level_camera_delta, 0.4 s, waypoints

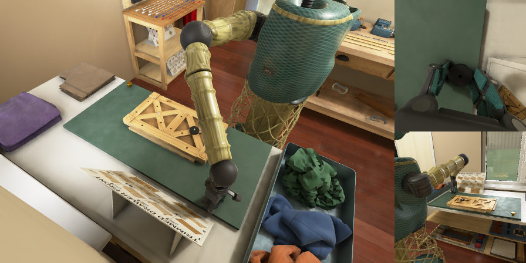R 119 790 314, -1 100 0, -70 -1 -72, 56. Base. Camera 825, 5 76 65, 100 -7 0

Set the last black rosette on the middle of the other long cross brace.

R500498500500500500481 B500500500
